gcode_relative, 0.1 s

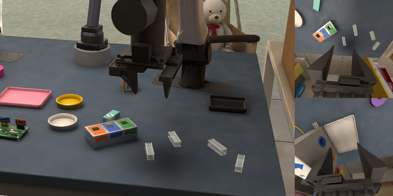R 395 -295 120, 2 -3 -100, -5 100 -3, 75. L 398 291 121, 1 0 -100, -6 100 0, 56. Camera 1201 522 485, -87 -26 -42, -30 95 3

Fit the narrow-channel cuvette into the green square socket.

T2 G91 G1 X-0.5 Y-10.5 Z-2.2 A0.4 B-1.6 C4.4 S47.2
